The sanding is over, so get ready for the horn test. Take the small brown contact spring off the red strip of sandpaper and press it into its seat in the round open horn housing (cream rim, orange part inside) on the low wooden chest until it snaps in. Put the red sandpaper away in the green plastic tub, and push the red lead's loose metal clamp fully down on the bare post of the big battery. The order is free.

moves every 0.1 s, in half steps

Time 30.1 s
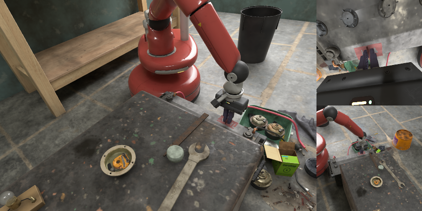C540 R553651392500600500428500570007e509530434

hold
R499506501
hold
R499506501500500500495
hold
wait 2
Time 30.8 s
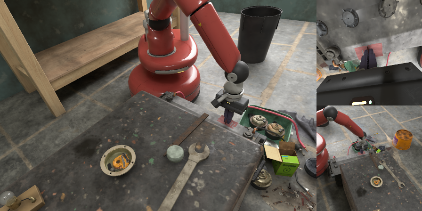C540 R554651392500600500428500570002e509530434

R497488503
R500468503
R506438503
R514420506e486462523
R542418512500498500500
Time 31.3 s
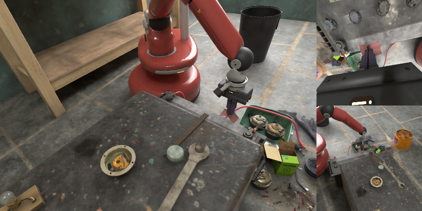C540 R556638393500600500428500570002e507523438

R575430519500496500500
R500498500500500500500
hold
R497500500
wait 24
R514484506
